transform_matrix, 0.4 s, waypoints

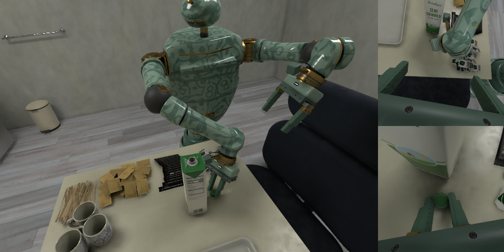R 570 -144 18, 21 -42 -88, -90 -43 -1, 26. L 584 51 303, -9 -55 -83, -99 15 0, 110. Camera 985 -316 633, -80 19 -57, 28 96 -8
right matrix: 0.374 -0.902 0.214 0.570 -0.798 -0.431 -0.421 -0.144 0.472 -0.014 -0.881 0.018; gripper: 0.026
left matrix: -0.127 -0.988 -0.087 0.584 -0.820 0.154 -0.551 0.051 0.558 0.001 -0.830 0.303; gripper: 0.110

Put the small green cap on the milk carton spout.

right matrix: 0.372 -0.902 0.221 0.546 -0.800 -0.432 -0.417 -0.106 0.472 -0.022 -0.882 0.018; gripper: 0.021
left matrix: -0.133 -0.987 -0.089 0.584 -0.816 0.160 -0.555 0.051 0.562 -0.001 -0.827 0.303
